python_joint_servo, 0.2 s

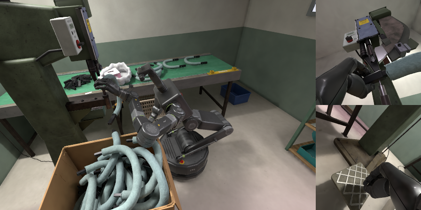R joints 31 17 -39 62 -11 -9 33, 506 -127 167, 16 7 -98, 90 40 17, 0, tips 15 41 124, 21 51 126, 4 49 125, -12 51 122, -27 53 110. L joints 143 45 -84 127 -4 -70 106, 602 78 1091, 93 -36 -6, -12 -14 -98, 15, tips 16 -29 124, 22 -57 125, 4 -60 124, -12 -63 120, -28 -56 110. Torso joints 20. Base. Camera 403 977 1494, -15 -81 -57, -97 22 -7
right.servo_j([0.550, 0.291, -0.688, 1.080, -0.198, -0.157, 0.575])
right.gripper.move(0.000)
right.move_thumb(0.015, 0.041, 0.124)
right.move_index(0.021, 0.051, 0.126)
right.move_middle(0.004, 0.049, 0.125)
right.move_ring(-0.012, 0.051, 0.122)
right.move_little(-0.027, 0.053, 0.110)
left.servo_j([2.492, 0.792, -1.467, 2.222, -0.077, -1.220, 1.849])
left.gripper.move(0.015)
left.move_thumb(0.016, -0.029, 0.124)
left.move_index(0.022, -0.057, 0.125)
left.move_middle(0.004, -0.060, 0.124)
left.move_ring(-0.012, -0.063, 0.120)
left.move_little(-0.028, -0.056, 0.110)
torso.move(0.020)
base.move(0.000, 0.000, 0.000)

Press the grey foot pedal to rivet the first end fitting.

right.move_thumb(0.015, 0.044, 0.123)
right.move_index(0.021, 0.048, 0.125)
right.move_little(-0.027, 0.054, 0.110)
left.servo_j([2.491, 0.790, -1.464, 2.222, -0.072, -1.227, 1.853])
left.gripper.move(0.000)
left.move_thumb(0.025, -0.075, 0.099)
left.move_index(0.020, -0.036, 0.115)
left.move_middle(0.005, -0.047, 0.118)
left.move_ring(-0.012, -0.057, 0.118)
left.move_little(-0.027, -0.057, 0.110)
